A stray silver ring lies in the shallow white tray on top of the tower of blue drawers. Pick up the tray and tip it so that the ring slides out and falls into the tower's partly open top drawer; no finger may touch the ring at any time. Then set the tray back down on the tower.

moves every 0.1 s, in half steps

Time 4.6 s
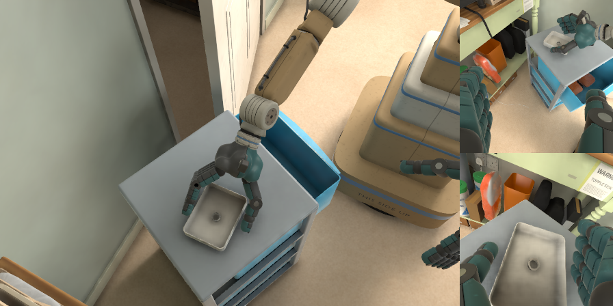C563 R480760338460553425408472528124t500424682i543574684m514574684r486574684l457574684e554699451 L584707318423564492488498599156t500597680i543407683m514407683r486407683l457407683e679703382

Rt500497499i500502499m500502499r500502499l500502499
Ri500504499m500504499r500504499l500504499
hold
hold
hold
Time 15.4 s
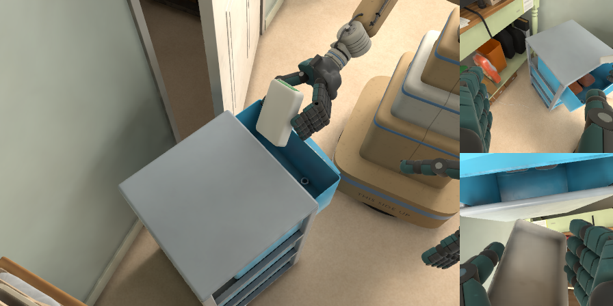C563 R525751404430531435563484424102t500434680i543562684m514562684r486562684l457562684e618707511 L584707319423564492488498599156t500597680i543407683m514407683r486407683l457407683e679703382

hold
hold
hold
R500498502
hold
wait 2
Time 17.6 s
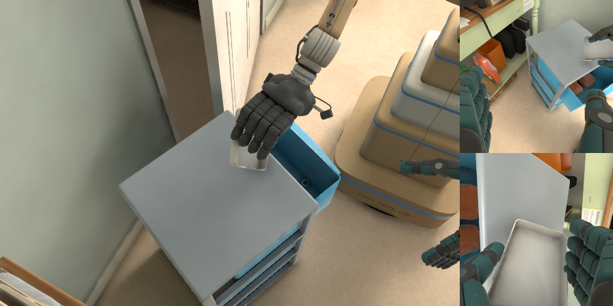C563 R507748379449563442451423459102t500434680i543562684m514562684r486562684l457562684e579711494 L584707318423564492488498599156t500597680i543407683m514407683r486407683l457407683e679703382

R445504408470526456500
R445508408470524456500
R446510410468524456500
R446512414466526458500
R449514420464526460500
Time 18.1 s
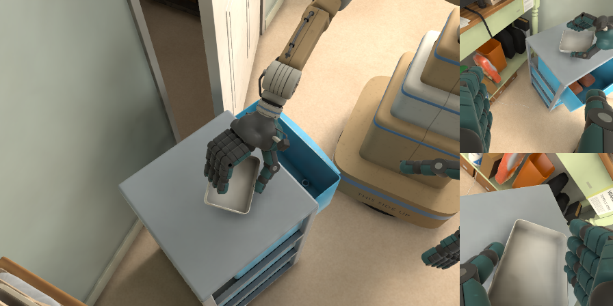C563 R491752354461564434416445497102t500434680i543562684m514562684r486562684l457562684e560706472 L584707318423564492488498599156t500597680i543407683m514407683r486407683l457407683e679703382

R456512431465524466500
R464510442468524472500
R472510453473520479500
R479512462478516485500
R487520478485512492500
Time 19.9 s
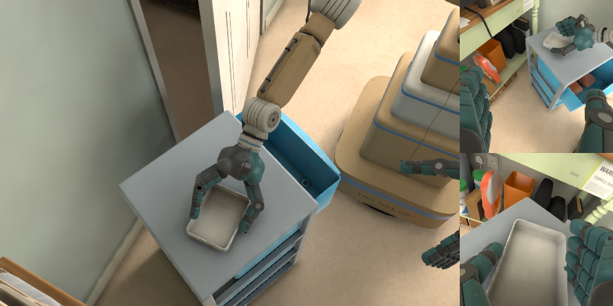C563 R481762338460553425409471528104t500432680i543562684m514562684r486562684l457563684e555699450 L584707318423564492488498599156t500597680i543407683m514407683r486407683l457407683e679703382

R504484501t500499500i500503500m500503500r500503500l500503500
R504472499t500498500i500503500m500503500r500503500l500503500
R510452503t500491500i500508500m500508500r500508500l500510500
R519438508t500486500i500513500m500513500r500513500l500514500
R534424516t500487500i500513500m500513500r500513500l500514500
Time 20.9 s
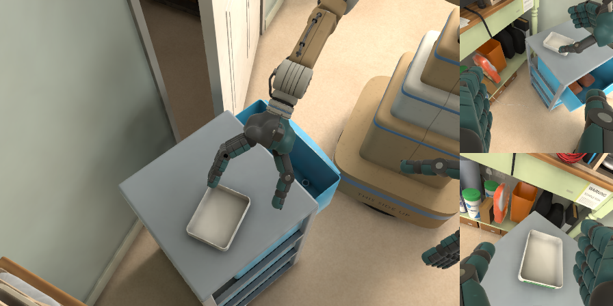C563 R499738347459553426409470529137t500417680i543580684m514580684r486580684l457580684e564707470 L584706319423564492488498599156t500597680i543407683m514407683r486407683l457407683e679703382

R536492513
hold
hold
hold
hold
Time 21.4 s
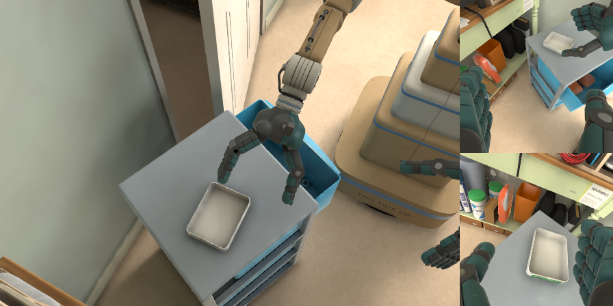C563 R504737348460553425408471528137t500417680i543580684m514580684r486580684l457580684e566709472 L584707318423564492488498599156t500597680i543407683m514407683r486407683l457407683e679703382

hold
R504494501
R506496501
hold
hold
R502496500
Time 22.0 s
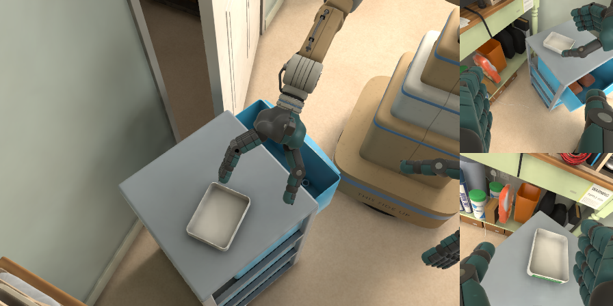C563 R504737348460553425408471528137t500417680i543580684m514580684r486580684l457580684e567709472 L584707318423564492488498599156t500597680i543407683m514407683r486407683l457407683e679703382

hold
hold
hold
hold
hold
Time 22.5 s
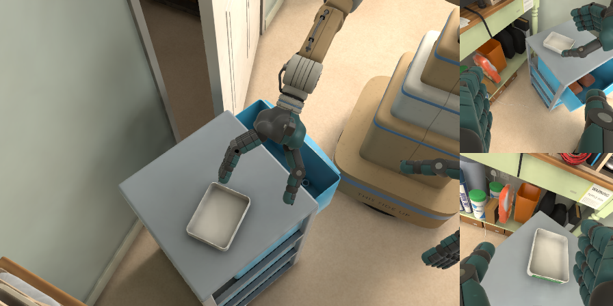C563 R504737348460553425408472528137t500417680i543580684m514580684r486580684l457580684e567709472 L584707318423564492488498599156t500597680i543407683m514407683r486407683l457407683e679703382

done
